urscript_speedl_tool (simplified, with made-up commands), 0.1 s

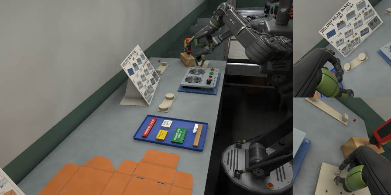R 382 654 1738, -4 100 2, -81 -4 59, 8, tips 15 30 125, 15 63 126, 6 44 74, -10 40 66, -22 39 59. L 263 361 1159, 1 100 0, 93 -1 -36, 61, tips 14 -6 125, 19 -31 88, 4 -132 119, -9 -33 67, -19 -34 62. Base. Camera 690, -3 47 88, 100 7 0

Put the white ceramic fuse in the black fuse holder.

right: speedl(in_tool([0.000, 0.000, 0.000, 0.00, 0.00, 0.00]), a=5)
right: rq_move(233)
right: set_thumb([0.000, 0.000, 0.000])
right: set_index([0.000, 0.000, 0.000])
right: set_middle([0.000, 0.000, 0.000])
right: set_ring([0.000, 0.000, 0.000])
right: set_little([0.000, 0.000, 0.000])
left: speedl(in_tool([0.000, 0.003, -0.001, 0.00, 0.00, 0.00]), a=5)
left: rq_move(93)
left: set_thumb([0.000, 0.000, 0.000])
left: set_index([0.000, 0.000, 0.000])
left: set_middle([0.000, 0.000, 0.000])
left: set_ring([0.000, 0.000, 0.000])
left: set_little([0.000, 0.000, 0.000])
set_base([0.000, 0.000, 0.00])
